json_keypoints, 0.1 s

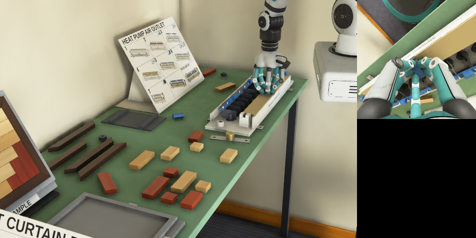R 302 -302 69, 0 0 -100, 96 -28 0, 24, tips 0 -16 146, 16 -4 146, 16 16 146, -15 16 146, -15 -4 147. Base. Camera 284 1420 688, 19 -90 -40, -98 -19 -3
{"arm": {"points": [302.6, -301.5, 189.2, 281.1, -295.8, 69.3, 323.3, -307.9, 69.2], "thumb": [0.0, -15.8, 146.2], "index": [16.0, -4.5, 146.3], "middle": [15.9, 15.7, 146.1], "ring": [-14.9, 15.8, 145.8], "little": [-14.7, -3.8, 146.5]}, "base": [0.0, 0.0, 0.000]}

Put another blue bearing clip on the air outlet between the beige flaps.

{"arm": {"points": [303.0, -301.9, 189.3, 281.0, -295.9, 69.4, 324.3, -308.3, 69.3], "thumb": [0.0, -16.8, 146.2], "index": [15.9, -5.5, 146.1], "middle": [15.7, 17.0, 146.2], "ring": [-14.9, 16.9, 145.9], "little": [-15.2, -4.9, 146.6]}, "base": [-0.1, 0.1, 0.000]}
